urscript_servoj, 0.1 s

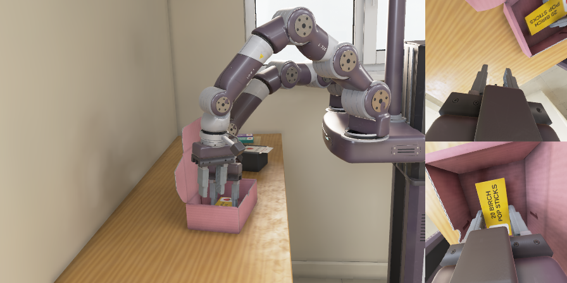R joints -44 74 -2 55 10 43 -43, 470 240 40, 4 21 -98, 98 -18 0, 54. L joints 32 43 -1 91 6 42 -91, 476 436 161, 10 -2 -99, -81 -58 -7, 37. Torso joints 754. Base. Camera 317 1452 554, 14 -96 -25, -99 -13 -6
servoj([-0.7624, 1.2895, -0.0273, 0.9572, 0.1775, 0.7514, -0.7457]) # right
rq_move(108) # right
servoj([0.5666, 0.7567, -0.0153, 1.5871, 0.1027, 0.7344, -1.5902]) # left
rq_move(154) # left
set_torso([0.754])
set_base([0.000, 0.000, 0.0000])

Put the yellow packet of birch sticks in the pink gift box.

servoj([-0.7625, 1.3249, -0.0178, 0.9368, 0.1826, 0.7230, -0.7529]) # right
rq_move(114) # right
servoj([0.5668, 0.7557, -0.0149, 1.5885, 0.1029, 0.7338, -1.5907]) # left
set_base([0.000, 0.000, 0.0001])
